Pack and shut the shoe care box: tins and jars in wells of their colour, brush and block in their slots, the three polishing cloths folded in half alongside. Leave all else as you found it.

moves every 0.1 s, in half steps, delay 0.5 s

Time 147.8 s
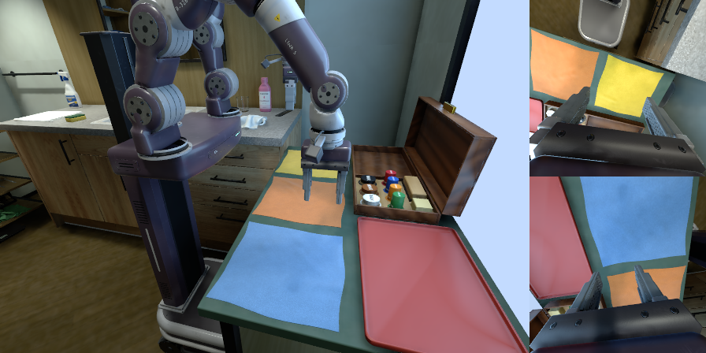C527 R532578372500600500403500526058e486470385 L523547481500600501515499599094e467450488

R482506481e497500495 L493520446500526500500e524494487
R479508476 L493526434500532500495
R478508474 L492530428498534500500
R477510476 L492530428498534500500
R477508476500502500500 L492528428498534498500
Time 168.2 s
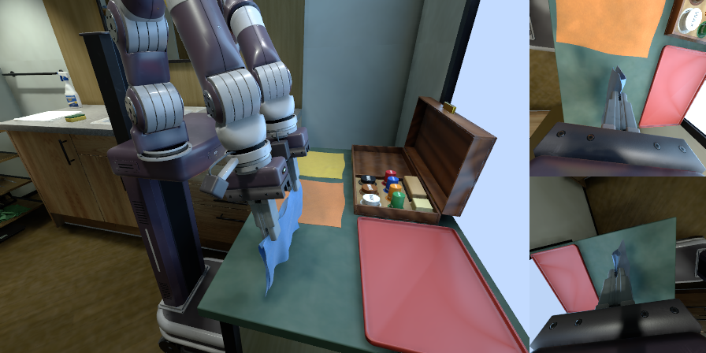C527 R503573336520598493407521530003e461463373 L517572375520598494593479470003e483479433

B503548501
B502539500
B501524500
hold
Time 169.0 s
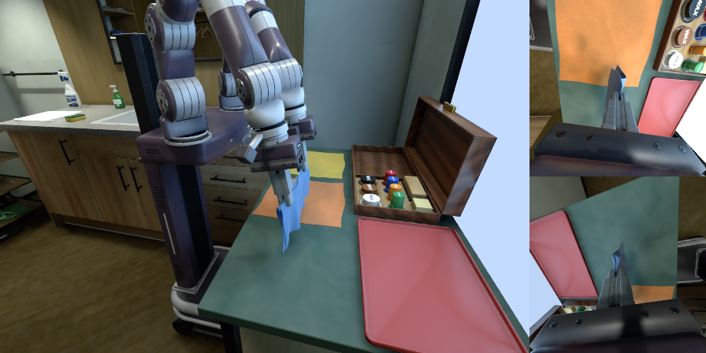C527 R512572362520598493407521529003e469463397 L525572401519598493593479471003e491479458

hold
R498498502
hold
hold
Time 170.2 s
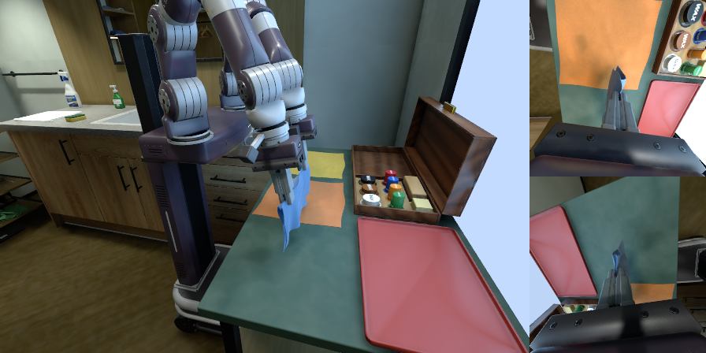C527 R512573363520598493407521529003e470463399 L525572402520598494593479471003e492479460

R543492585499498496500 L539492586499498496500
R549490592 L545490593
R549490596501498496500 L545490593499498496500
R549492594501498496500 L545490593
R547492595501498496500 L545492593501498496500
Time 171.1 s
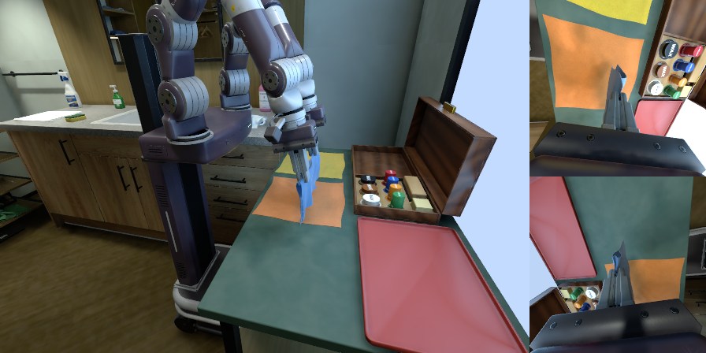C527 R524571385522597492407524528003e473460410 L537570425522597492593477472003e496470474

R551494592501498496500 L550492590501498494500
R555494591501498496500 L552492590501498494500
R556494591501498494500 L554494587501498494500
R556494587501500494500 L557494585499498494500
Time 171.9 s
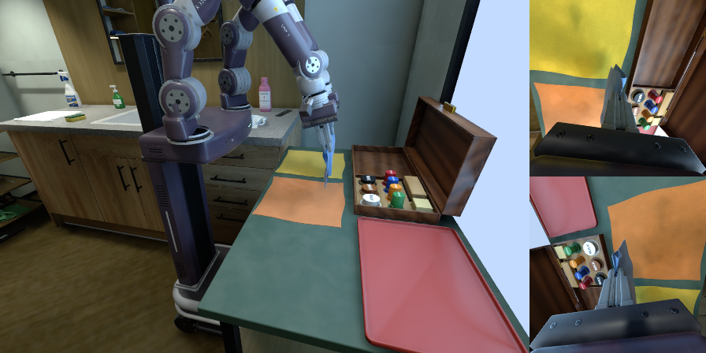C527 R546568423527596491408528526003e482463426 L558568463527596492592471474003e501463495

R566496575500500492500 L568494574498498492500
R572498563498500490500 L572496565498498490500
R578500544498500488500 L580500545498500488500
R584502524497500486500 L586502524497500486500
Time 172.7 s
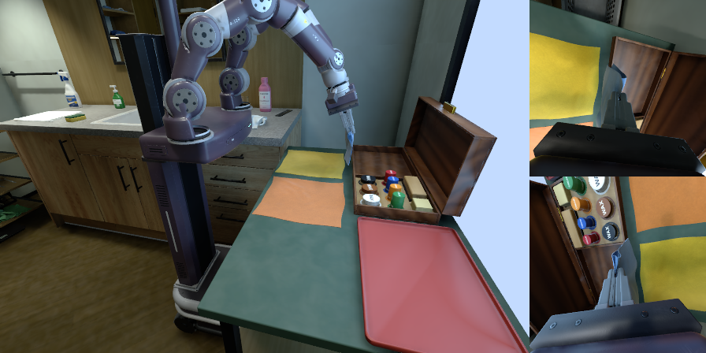C527 R573567457535593489410537525003e498475443 L584566497535593489590463476003e513466510

R571508476497498486500 L571506476497500484500
R565510479497500486500 L567508479495500487500
R557512481497500486500 L559512480496500489500
R551514482498500488500 L551514482498500488500
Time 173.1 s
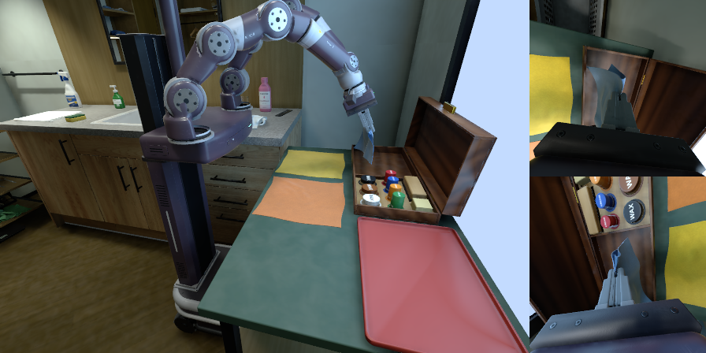C527 R591568460544589487414546524003e507485446 L603568500544589487586455476003e523473511

R548516483498500490500 L547514481498500488500
R544516483498500490500 L543514481498500490500
R536512485497500493500 L536512485497500493500
R524508487497500494500 L526506489497500494500
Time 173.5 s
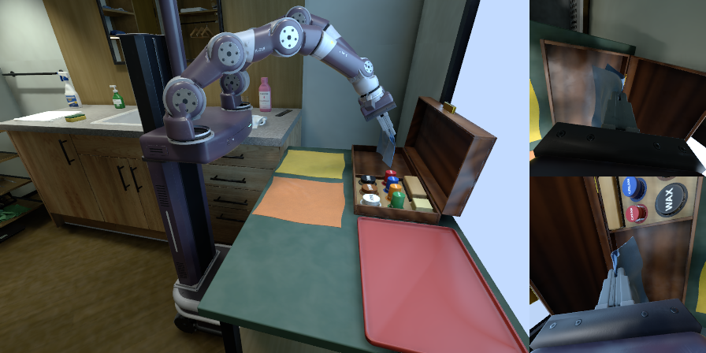C527 R606570456552584485419554522003e514496445 L618569496552584485581446477003e530482510

R511504492 L513502493499500496500
R501500496
hold
R496498499502500498500
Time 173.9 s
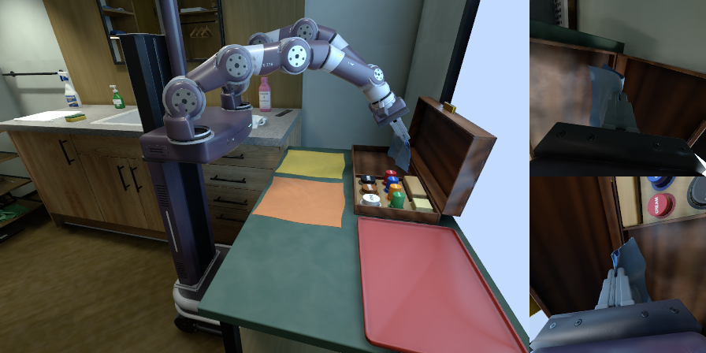C527 R617574453557581484422559522003e520507444 L629573493557581484578441478003e536490508

hold
R498498498
hold
hold
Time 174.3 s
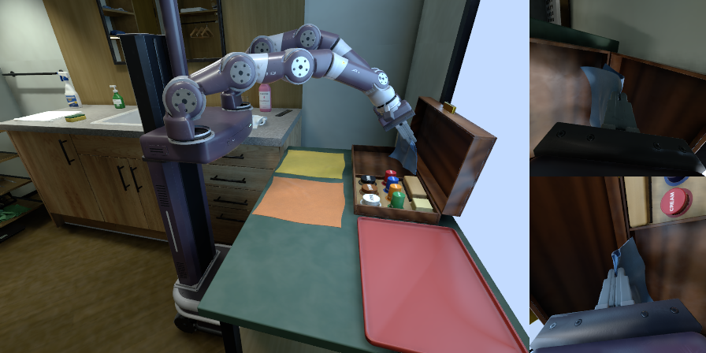C527 R621575451559579483424561521003e521512444 L633575491559579484576439479003e538494508

R495496497 L495496497
R493496495 L495496495
hold
hold
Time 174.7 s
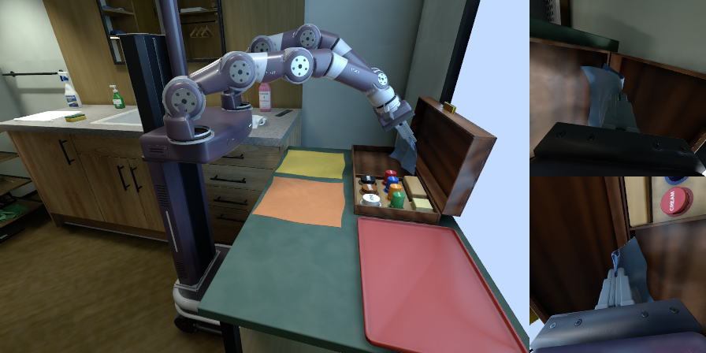C527 R621575451559579484424562521003e521512444 L633575491559579483576439479003e538494508

hold
hold
hold
hold
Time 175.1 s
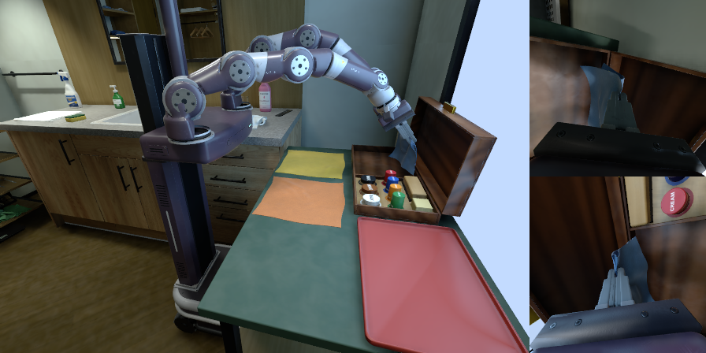C527 R621575451560579484424562521003e521511444 L632574491559579483576439479003e538494508

L498496500
R495498497 L500496502
R495496495 L503496504
L505496505
R497496494 L503494504
L500496502
R495496497
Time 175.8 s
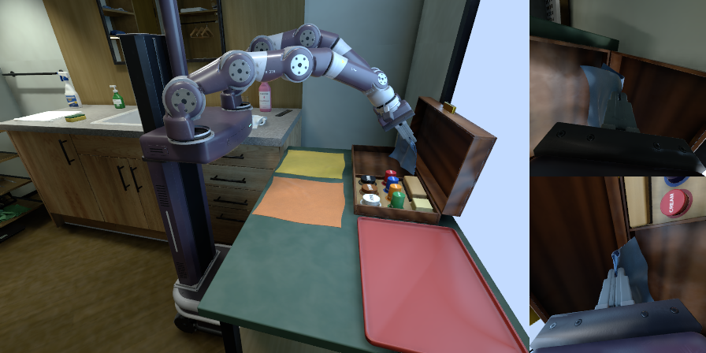C527 R621575451559579484424562521003e521511444 L632574491559579483576439479003e538494508

hold
L498496500
hold
hold
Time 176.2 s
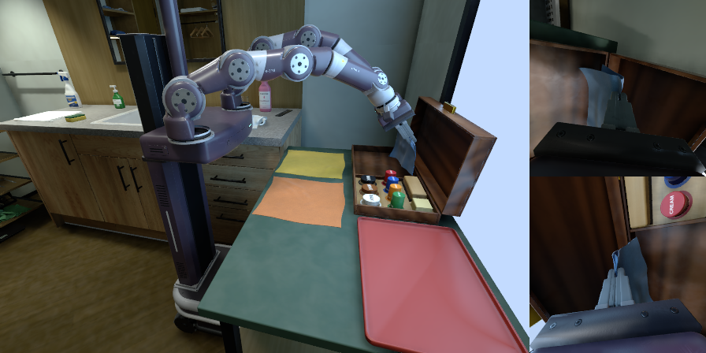C527 R620575450559579484424562521003e521510443 L634574492559579483576439479003e539494508

hold
hold
hold
hold
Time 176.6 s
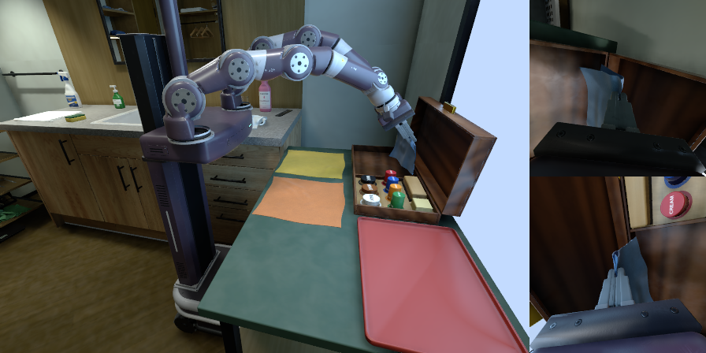C527 R620575450560579484424562521003e521510443 L634574492559579483576439479003e539494508

hold
R497496496 L498494500
R495492497 L498492500
R495488497 L496488501
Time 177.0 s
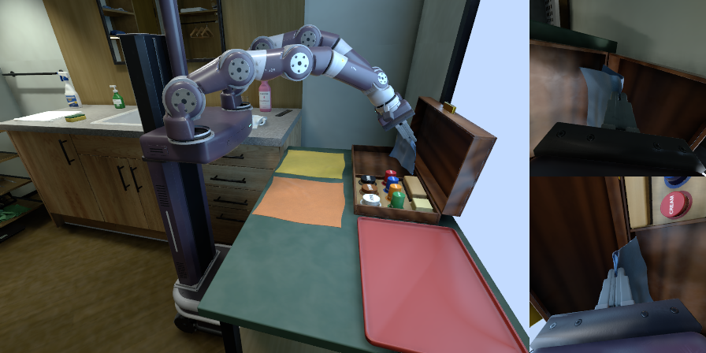C527 R620575450560579484424562521003e521510443 L634574492559579483576439479003e539494508

R496488499 L496486499
R492492500 L494490499
R490496500 L490496502
R488504500 L486504503
R484510501500500502500 L486510503
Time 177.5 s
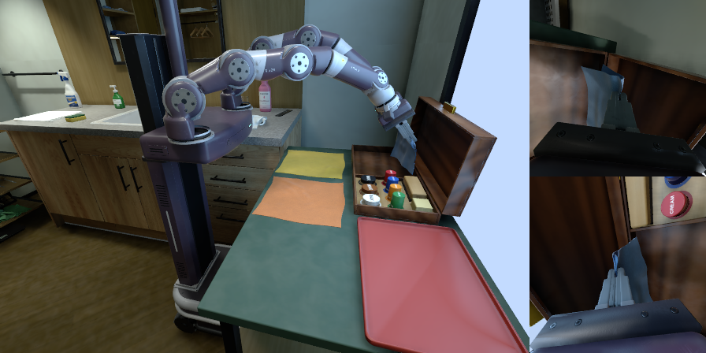C527 R620574450560579484424562521003e521509443 L634573492559579483576439479003e539494508

R484512501 L486514503500500502500
R482514501500500502500 L482514503
R480518502 L480516504
R478518502500500502500 L478518504502500502500
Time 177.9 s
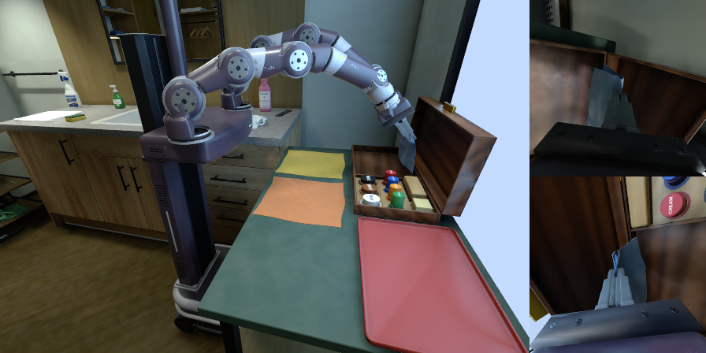C527 R620573451560579484424562521003e520508444 L633572492559579483576439479003e538493508

R478518502 L478518504
R478520504500502502500 L476518505
R478520504 L477520507
R476520505500500502500 L479520506500500502500
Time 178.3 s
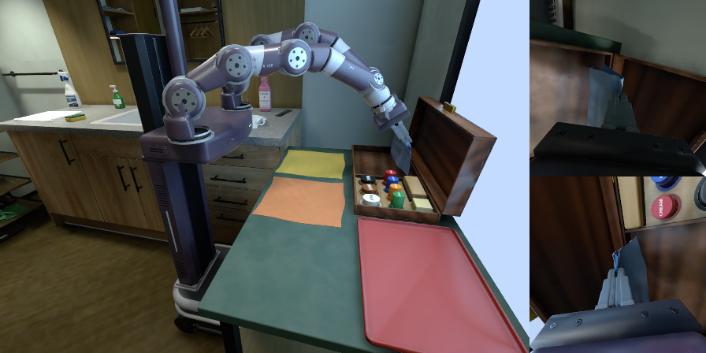C527 R617576451559579484423561521003e519506444 L630575493558580483577439479003e537492509

R480514502 L482514503
R486510501 L486510503
L490504502
R496500499
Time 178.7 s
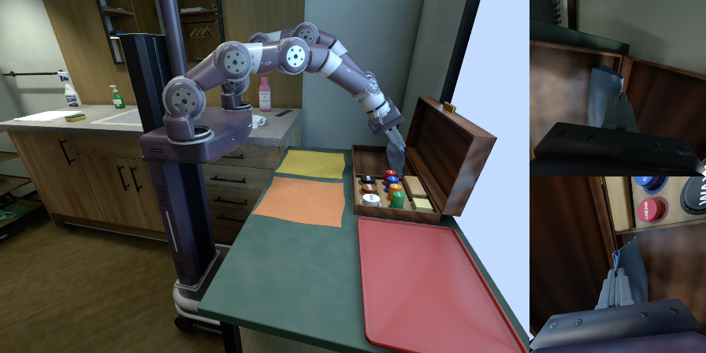C527 R613580452558580484423560522003e518505445 L626579494558580484577440478003e536493509

hold
hold
hold
hold
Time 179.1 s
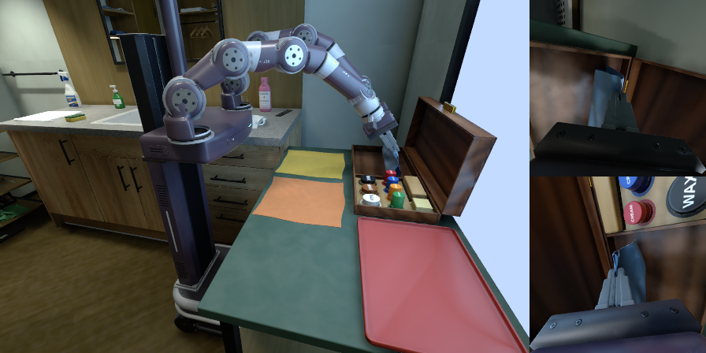C527 R610584453557581484422559522003e517505445 L623583495557581484578441478003e535494509

hold
R492502500 L492504500
R486508501 L486510503500498500500
R480514504500500502500 L482512503
R476520505 L478516504500500502500
R476522505 L474520505
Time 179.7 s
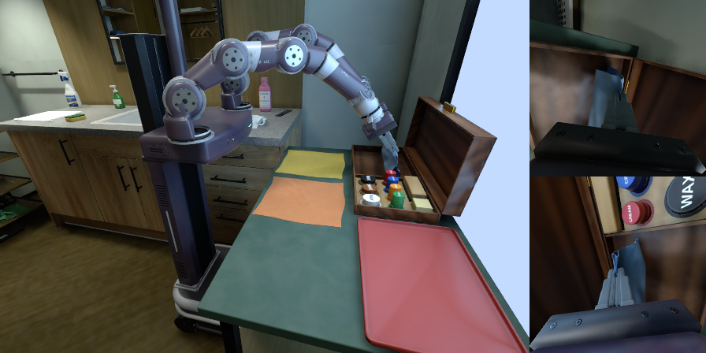C527 R609584453557581484422559522003e517505445 L623583495557581484578441478003e535494510

R476520505500500502500 L475520507
R476520505 L475520507500500502500
R474520503500500502500 L474520505
R474520503500500502500 L476520505500500502500
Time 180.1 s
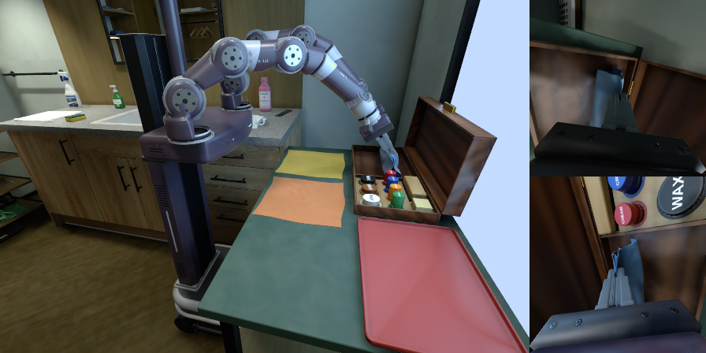C527 R607587454556581484422558522003e516505446 L620586496557581484578441479003e534494510

R474518505501500504500 L474520505503500504500
R474522505 L474520505
R474522505501500504500 L474520505500500502500
R474520505 L474520505501500504500
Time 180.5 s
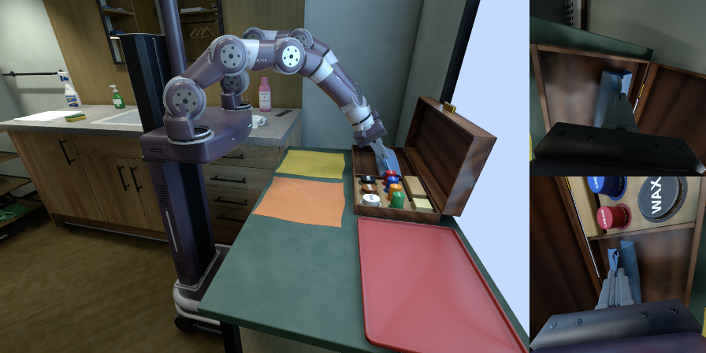C527 R602592455555582485421557522003e515505447 L615591497555582484579443478003e532497510

R476516505500500502500 L476516505
R480514504500500502500 L478516504
R480514504501500504500 L480512504500500502500
R482512503 L482512503
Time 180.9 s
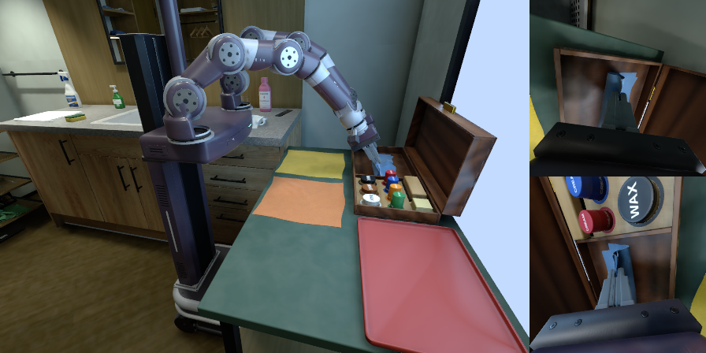C527 R598596457554583485420556522003e514506448 L611595498554583485580444478003e530499511

R484510503 L484510503
R488506500 L488506502
R490504500 L490502502
L494502499
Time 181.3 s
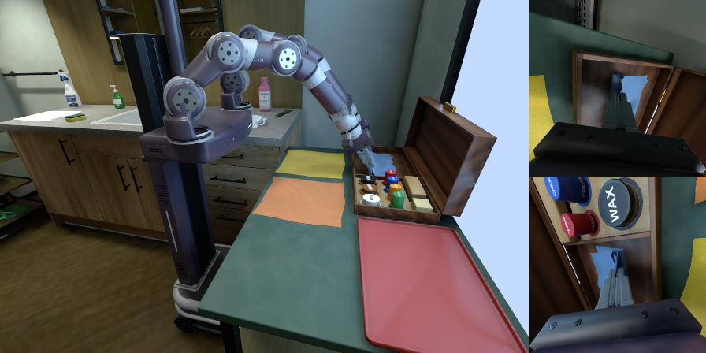C527 R593601458552584485419554522003e513507448 L606600499552584485581446478003e527501511

hold
hold
hold
R498498498502500500517 L498496500500500500518
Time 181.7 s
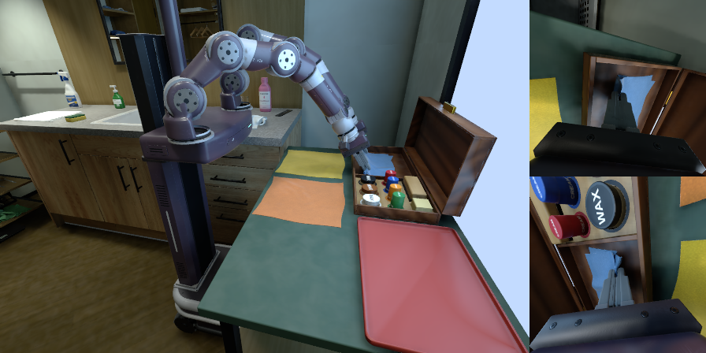C527 R590603459551585485418553522003e512507449 L604602500551585485582447478003e526503512

hold
L498498498
hold
hold
hold
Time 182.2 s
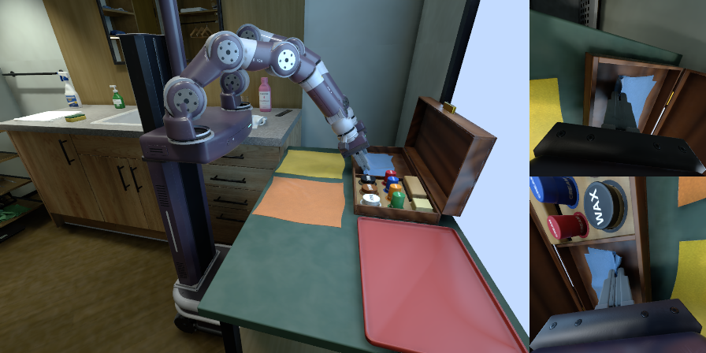C527 R590603459551585485418553522003e512508449 L603602500551585485582447478003e525503512

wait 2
R496494499 L496494501
R494490499 L494488501
R490484500 L490484500
R488480500 L490480500
R486472501 L486472501500500502500
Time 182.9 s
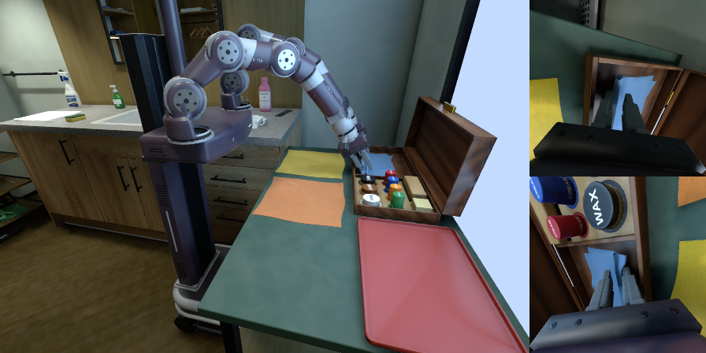C527 R590603459551585486418553523020e512507449 L603602500551585485582447478021e525503512

R482464501501500504508 L482462501503500504508
R473452499502500510500 L475452499503500507500
R466444494503500514506 L466446494503500514510
R451448481505500515500 L451446481505500517500
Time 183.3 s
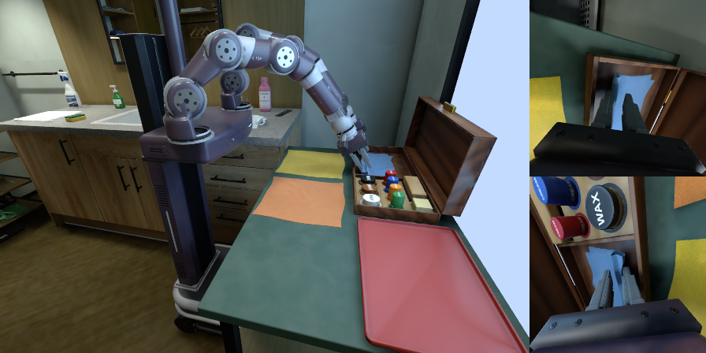C527 R589601459551585486418553523020e511506449 L602600501551585485582447478021e524502512

R438458463506502519505 L438456463506500521505
R428476443506502521500 L426478443506500521500
R423494429506500521504 L421496430506502521505
R420502424506500521500 L418502422506502521500
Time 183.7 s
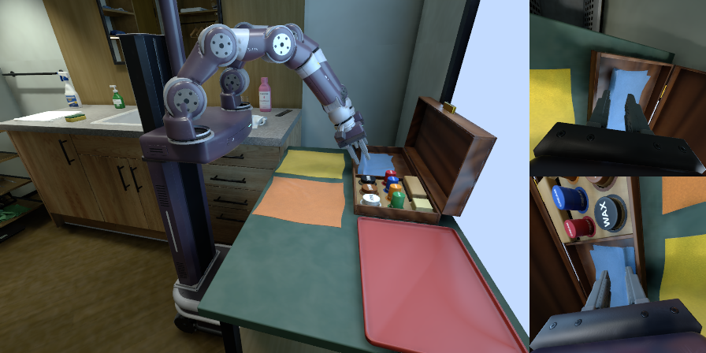C527 R585593459548587487416549523035e509498448 L598592501548587487584450477035e523493512

R420504424504502522505 L418502422506500521504
R420504424505502524500 L418502422506500521500
R418504422507500523505 L418502422506502521505
R420504422506500521500 L418502422506502521500
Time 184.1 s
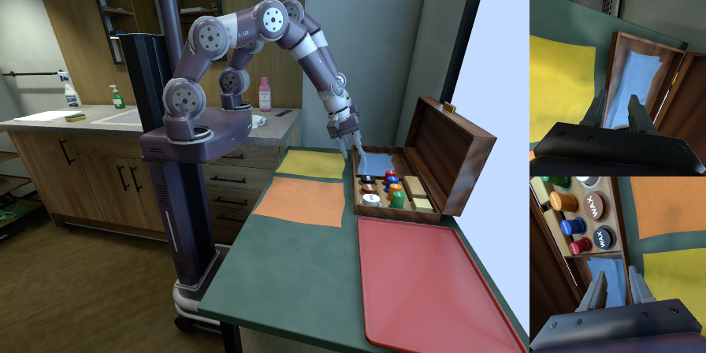C527 R572586450536593490411537525044e504485443 L585585492535593490590463475045e524476507

R420504422504502522504 L417504420504502522504
R420506426504502522500 L420506422504500522500
R423510429504500520500 L425510427504500520500
R432520436503500514500 L430520436503502516500
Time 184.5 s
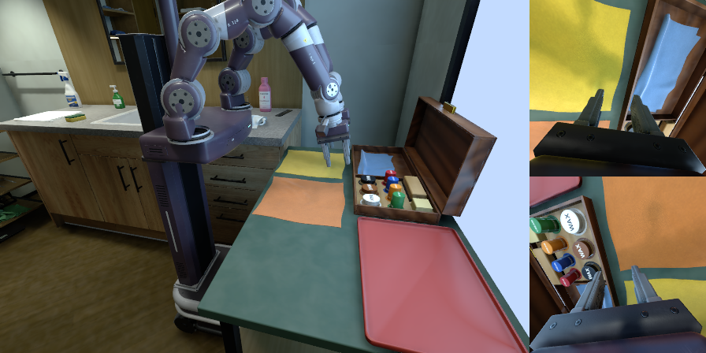C527 R555586435521598494406522527054e500477433 L568585476522597494594478473054e519473496

R443532446502502510500 L441532446502502512500
R455540456500502508500 L453540456
R463546465499500504503 L463546465499500504503
R468548472 L468548470
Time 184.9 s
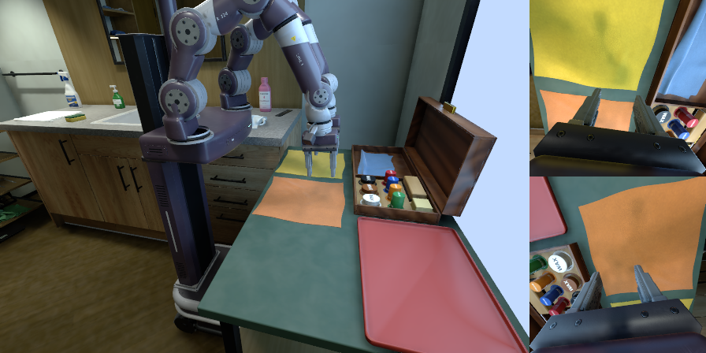C527 R539588419507600498404507528058e496472423 L552586459507600498596492472058e514473485

R470546473 L468548474
R475536478 L475538478
R481526485 L483526485
R491512494 L489512494
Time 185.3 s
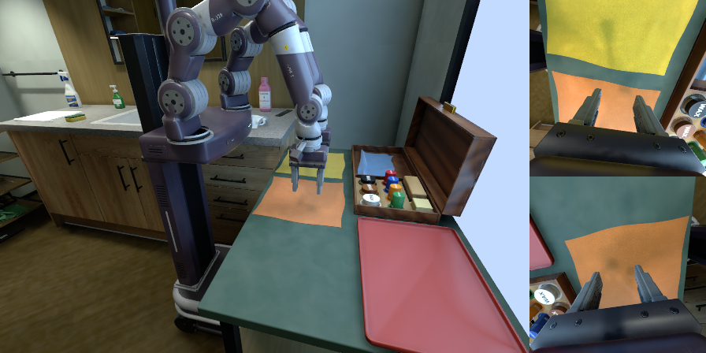C527 R529594409501600500404501529058e496474415 L541592449501600501596499472058e512478476

hold
L498500502
hold
hold
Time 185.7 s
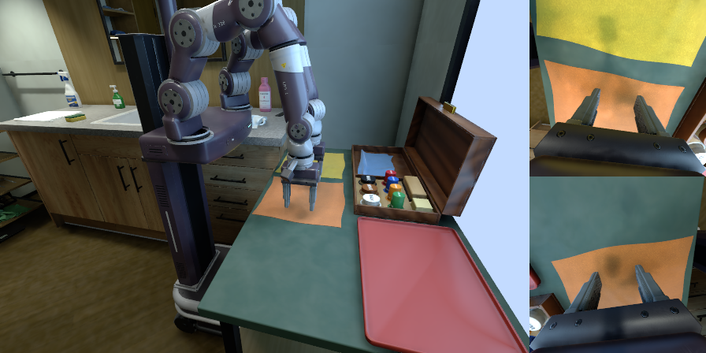C527 R522604402500600500404500528061e499480409 L535603443500600500596500472061e512485469

hold
R500500502 L500498502
R501500504 L501498504
hold
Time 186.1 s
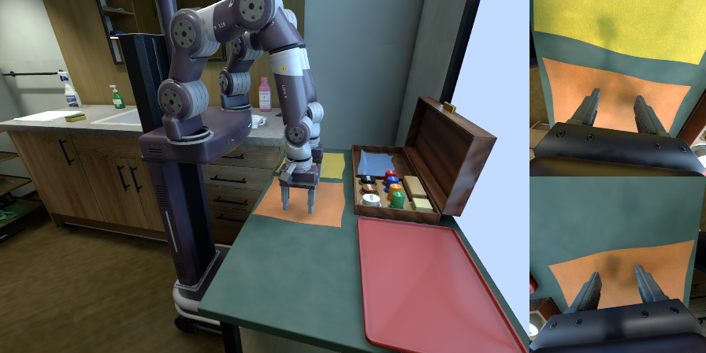C527 R522605402500600500404500528061e500481409 L534604442500600500596500471061e512486468

hold
hold
R496502501500500500495 L498502500500500500495
R494504501500500500488 L496508501500500500488
R492508502 L496512501
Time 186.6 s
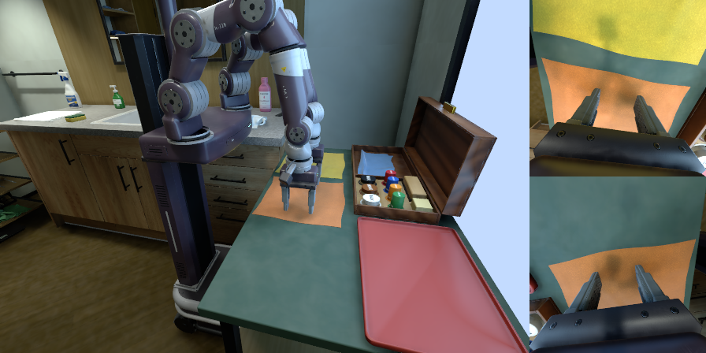C527 R522605402500600500404500528061e500482409 L535604442500600500596500472061e512486468

R492512502 L496512503500500498500
R494512501 L498510502
R496508501 L498508502
R498504502500500500500 L498506502
R498506502 L498506502
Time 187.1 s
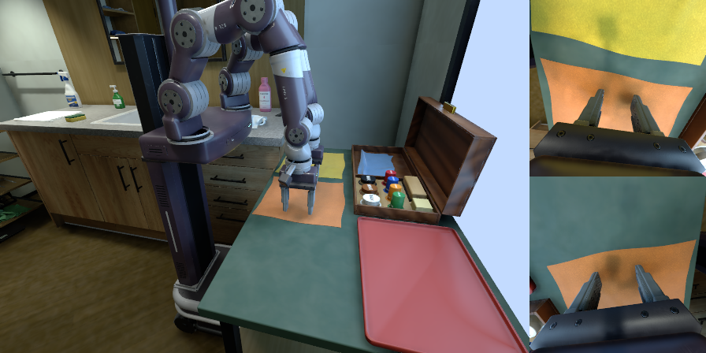C527 R521606402500600500404500528061e500482409 L534605442500600500596500472049e512487468

hold
hold
R498506500500500500496 L498506502502500500496
hold
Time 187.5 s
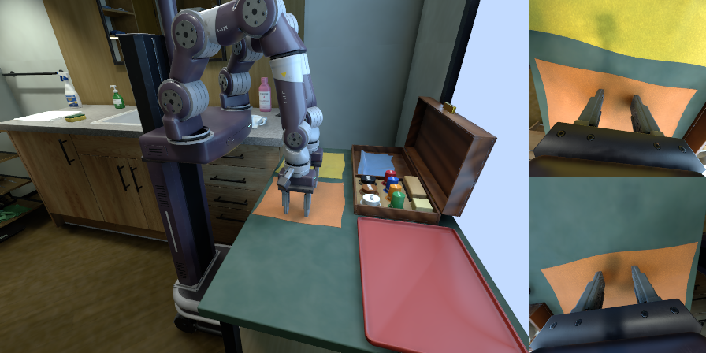C527 R520608402500600500404500528048e501484408 L534607442501600500596499472049e512489467

L498506502500500502500
R500504502
R500504502500500498494 L498506502500500500494
hold
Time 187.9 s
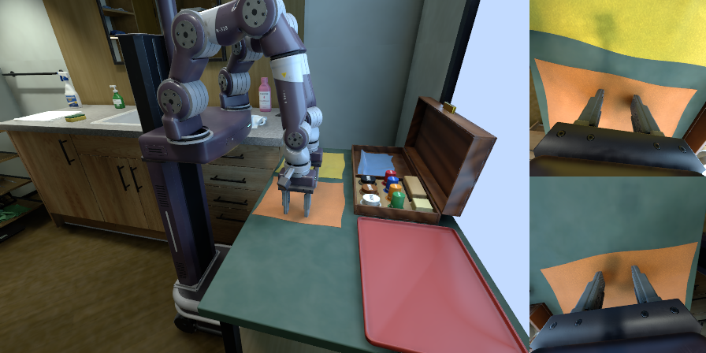C527 R520608402500600500404500528048e501484408 L534607442501600500596499472049e513489467

R500504500500500500497
hold
R500504500500500498496 L496506503502500502494
hold
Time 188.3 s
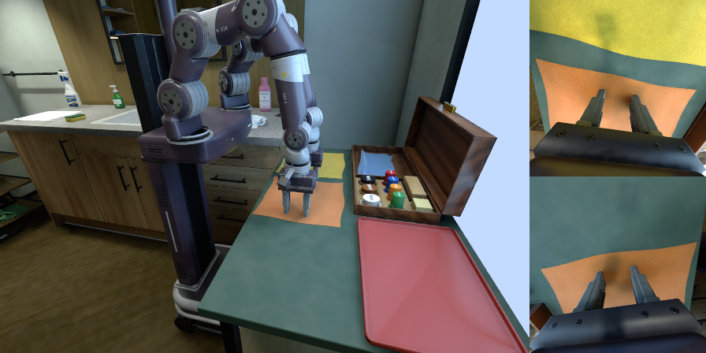C527 R520608402499600500404499528040e501484408 L534607442501600500596499472040e513489467

hold
hold
R500504500500500500494 L496506503500500500495
hold
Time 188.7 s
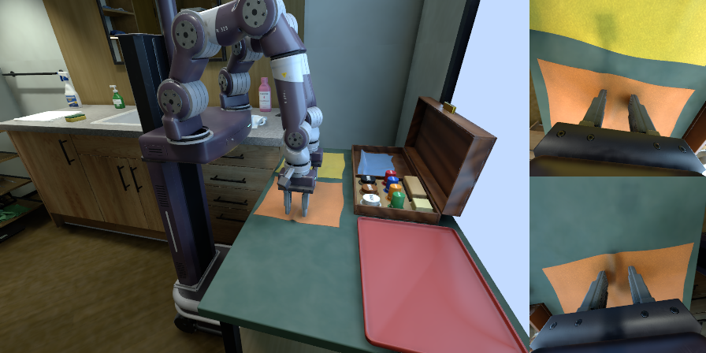C527 R520608402500600500404499528035e501484408 L534607442501600500596499472035e512489467

L496506503500500502497
hold
R500504500500500498495 L498506502502500500496
hold
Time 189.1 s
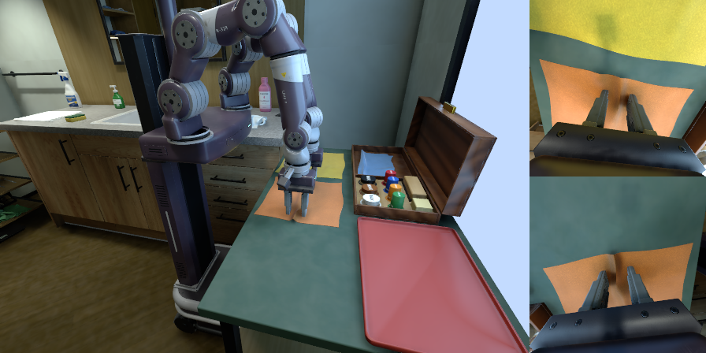C527 R520608402500600500404499528030e501484408 L534607442501600500596499472031e512489467

hold
R500504500500500500497 L496506503500500502500
R500504500500500500494 L496506503500500502494
hold
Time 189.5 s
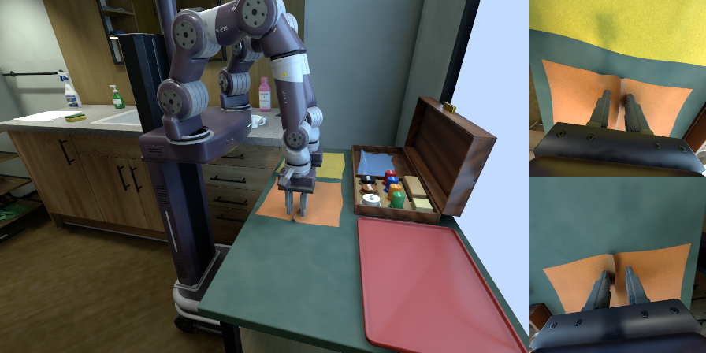C527 R520608402500600500404500528025e501484408 L534607442501600500596499472026e513489467

hold
hold
R500504500500500500496 L496506503500500500496
hold
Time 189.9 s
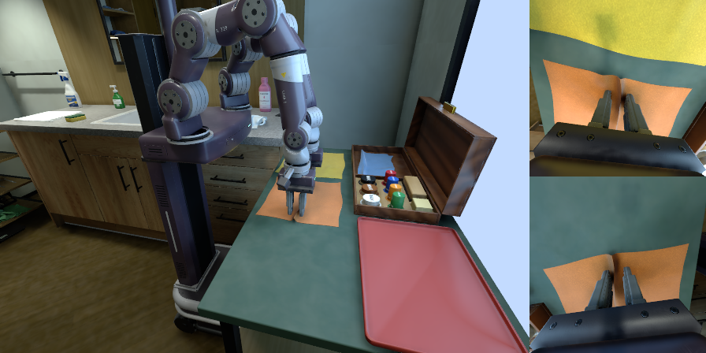C527 R520608402500600500404500528019e501484408 L534607442501600500596499472020e512489467

hold
hold
R500504502500500498496 L499506504502500502496
hold
hold
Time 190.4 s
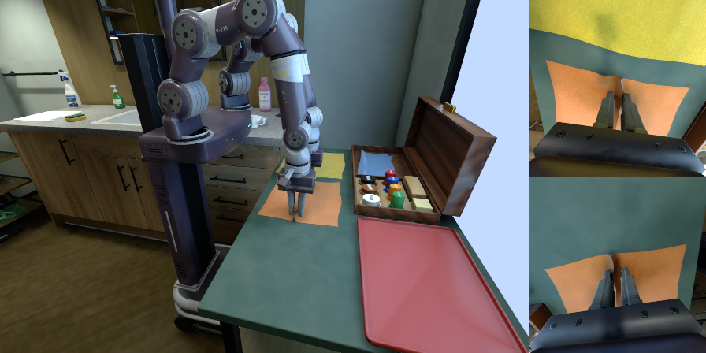C527 R520608402499600500404499528016e501484408 L534607442501600500596499472017e512489467

hold
R498504500500500500493 L496506503500500500493
R498504500500500500493 L496506503500500500493
hold
